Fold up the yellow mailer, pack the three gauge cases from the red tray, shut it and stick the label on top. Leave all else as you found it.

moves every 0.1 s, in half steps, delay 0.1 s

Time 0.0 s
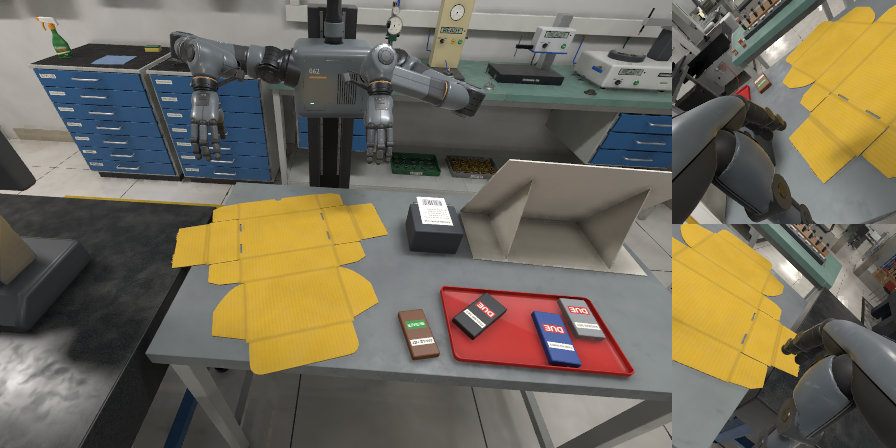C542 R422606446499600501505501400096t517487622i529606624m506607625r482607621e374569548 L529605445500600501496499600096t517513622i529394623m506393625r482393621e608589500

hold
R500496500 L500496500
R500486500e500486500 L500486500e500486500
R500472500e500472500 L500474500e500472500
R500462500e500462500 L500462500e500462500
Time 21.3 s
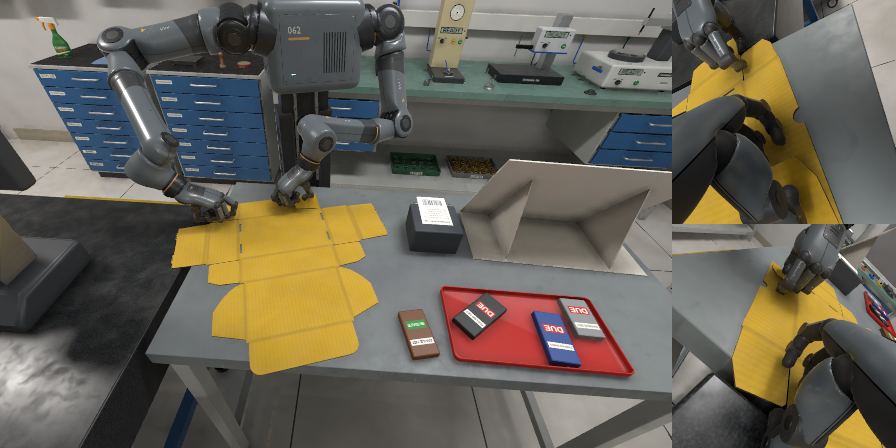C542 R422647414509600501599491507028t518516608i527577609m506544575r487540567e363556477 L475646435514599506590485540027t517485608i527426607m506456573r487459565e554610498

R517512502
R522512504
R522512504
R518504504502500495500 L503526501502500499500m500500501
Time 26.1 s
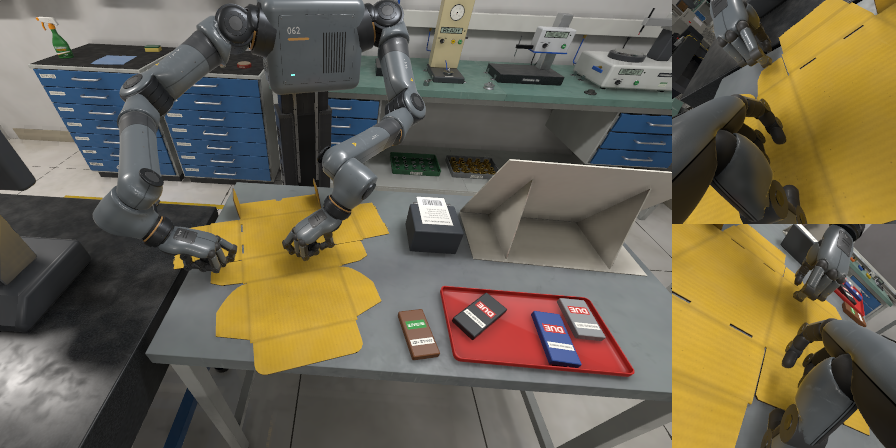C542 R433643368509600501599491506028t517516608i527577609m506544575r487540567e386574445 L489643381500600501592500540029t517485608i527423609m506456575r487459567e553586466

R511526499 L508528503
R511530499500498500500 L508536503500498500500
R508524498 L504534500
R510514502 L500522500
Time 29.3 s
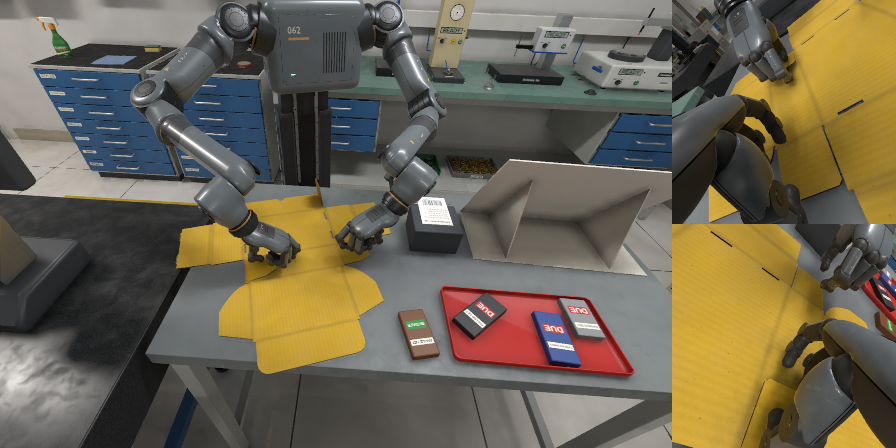C542 R467646376488599498599512508029t518515608i527577608m506544575r487540567e395575438 L521642384492600496591509541029t518484608i527423609m506456575r487459567e571589477

R496530500502500504500t498500500
Ri500501502
Ri500501503
hold
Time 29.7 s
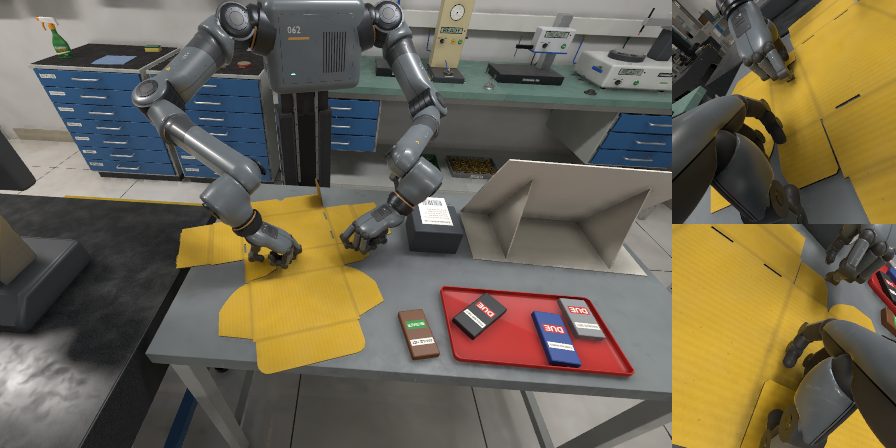C542 R467647376485599498599515507029t518515608i527576607m506544575r487540567e396575437 L522642384492600496590509542029t518484608i527423609m506456575r487459567e572589477

Rt497501500
Ri500502504
Rt497502500
hold
Ri500503504 L500506491
L499506489
Ri500504504
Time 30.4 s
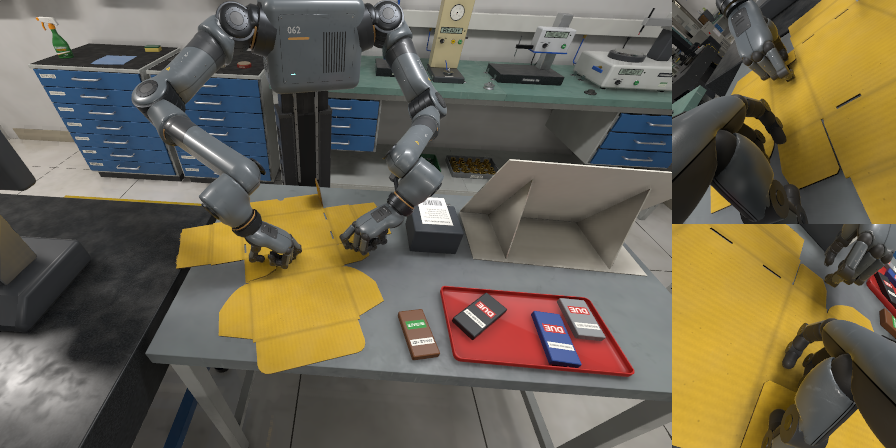C542 R467646376486599498599514507028t517515608i527576608m506544575r487540567e396575437 L522642384492600497590509542029t518484608i527423609m506456575r487459567e572589477

hold
hold
Ri501505504 L506520495
L510534497
Ri500505505 L507534496
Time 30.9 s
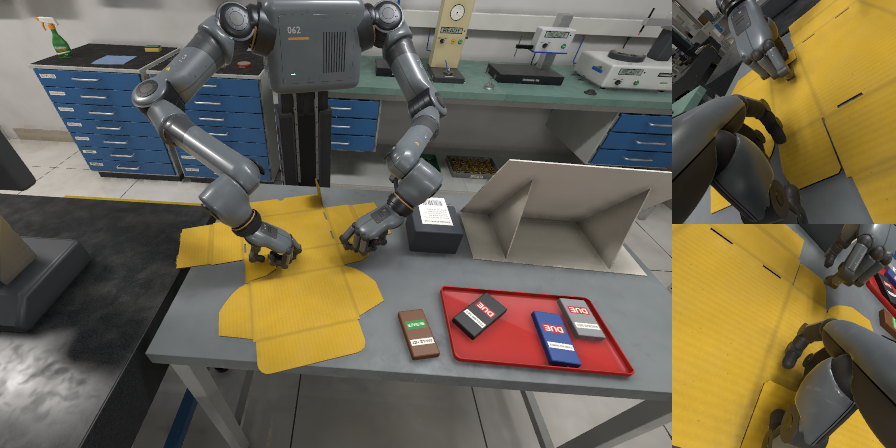C542 R467646376486599498599514507028t517516607i527576608m506544575r487540567e396575437 L523643384492600496590509542029t518484608i527423609m506456575r487459567e571589477

Rt499501501i500506505 L499526494
L489516492
L481508489
Ri501507504 L476508488t499500500
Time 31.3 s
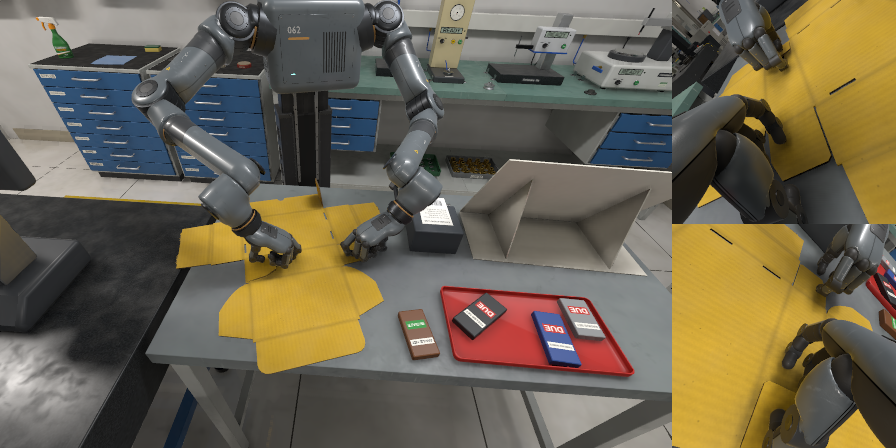C542 R467646376486599498599514507027t516516608i527575609m506544575r487540567e396575437 L523648384492600496590509542029t518484608i527423609m506456575r487459567e570590477

Rt500501500 L476506488
Ri501508504 L484498490499500503500
L486488491496500509500
R494530501 L486476491493500517500t500497499
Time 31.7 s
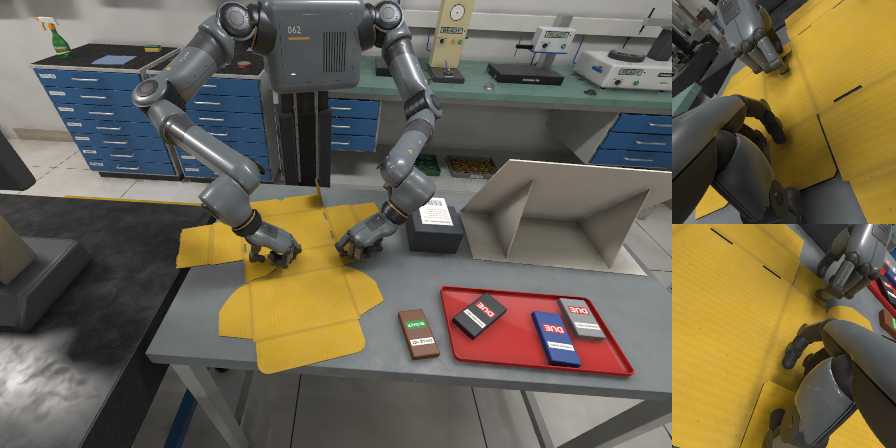C542 R467646376486599498599514508027t517516608i527575609m506544575r487540567e396575437 L520647383492600496590509542031t517487608i527423609m506456575r487459567e568590476

Rt501500501i501509505 L485468492490502525500
L483462493487502531500t500495498e512510519
Ri501510505 L478462491484500535500t501494498
L473464491484500535500t501494497
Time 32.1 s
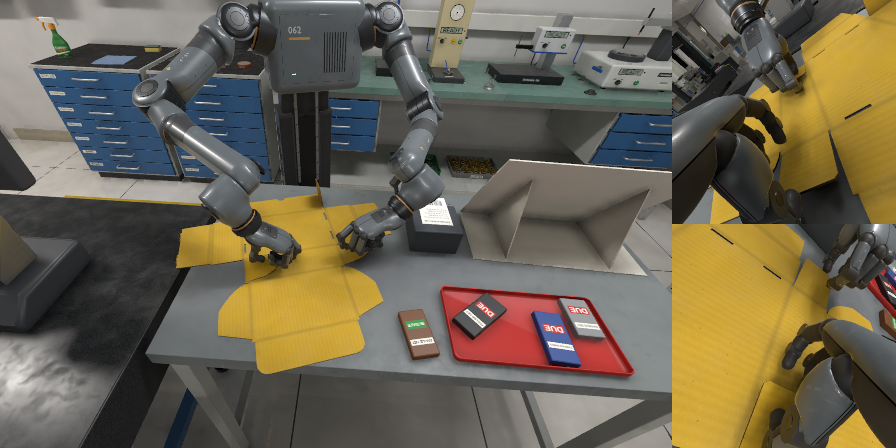C542 R467646376486599498599514508027t517516608i527575609m506544575r487540567e396575437 L519641383476597489588526540032t516488609i527423609m506456575r487459567e571592479

Ri501511504 L468470490484500535500t501494498
Rt501500500i501512504 L460480487484500535500t502494498
Rt501499500 L454496485487500531500
Ri501513504 L444508484494502519500
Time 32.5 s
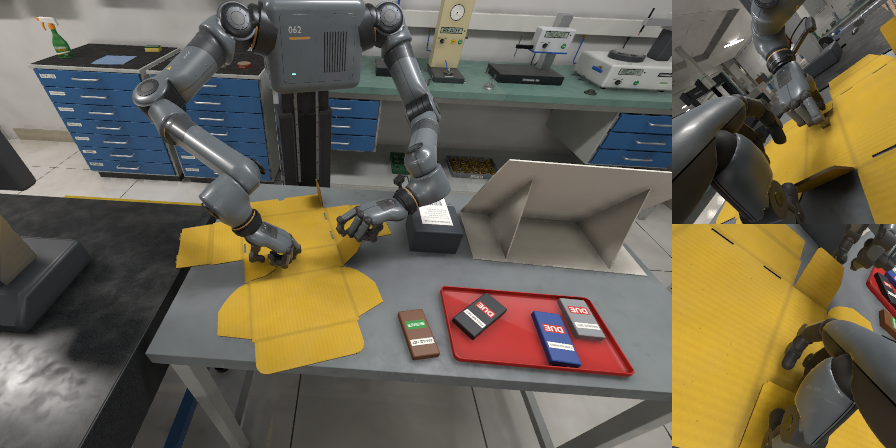C542 R467646376486599498599514508027t517516608i527575609m506544575r487540567e396575437 L514631381454586478578551536026t517481606i527423609m506456575r487459567e570595483

L436514481t500504502
R499524503i501513504 L437518478500500504500t500507503
R505516504 L449508479t500505502
R505500504501498497500e496494500 L459516485499498503500t500504501
